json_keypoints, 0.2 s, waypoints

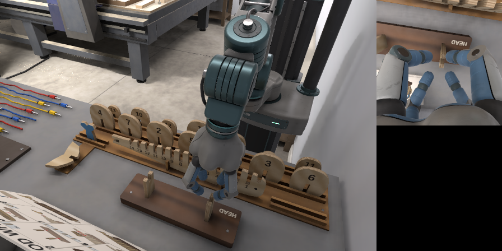R 615 22 132, 2 -3 -100, 52 85 -2, 39, tips 0 -29 158, 29 0 157, 0 29 157, -29 0 157. Base. Camera 950 130 578, -69 -35 -63, -47 88 3
{"arm": {"points": [612.4, 25.4, 251.9, 599.6, -3.5, 132.4, 630.4, 46.8, 131.5], "thumb": [0.0, -29.0, 157.5], "index": [29.0, 0.0, 157.3], "middle": [0.0, 28.9, 157.2], "ring": [-28.6, 0.0, 157.0]}, "base": [0.0, 0.0, 0.000]}

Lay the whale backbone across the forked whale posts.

{"arm": {"points": [594.2, 3.9, 260.2, 588.1, -27.5, 140.8, 603.4, 29.4, 139.6], "thumb": [0.0, -29.6, 156.9], "index": [29.0, 0.0, 157.4], "middle": [0.0, 28.8, 157.2], "ring": [-29.4, 0.0, 157.0]}}
